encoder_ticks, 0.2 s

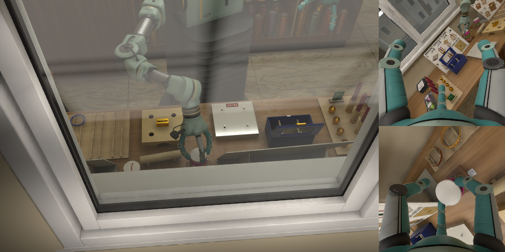R joints 92 45 -86 75 -133 85 14, 694 -357 131, 50 -6 -86, -86 10 -50, 58, tips 0 -35 147, 33 18 147, -33 18 147. L joints 14 69 20 126 131 -54 77, 434 275 350, 60 -79 -7, -79 -59 -15, 142, tips 0 82 147, 71 -41 147, -71 -41 147. Torso joints 255. Base. Camera 1416 -694 1294, -57 24 -78, 41 91 -2
3091,2565,1072,2906,529,3012,2212,58,0,-35,147,33,18,147,-33,18,147,2207,2837,2274,3481,3536,1436,2925,142,0,82,147,71,-41,147,-71,-41,147,255,0,0,2048

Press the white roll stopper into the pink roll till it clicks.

3091,2565,1073,2906,529,3012,2211,43,0,-35,147,-8,11,129,8,11,129,2207,2837,2274,3481,3536,1437,2925,142,0,82,147,71,-41,147,-71,-41,147,255,0,0,2048
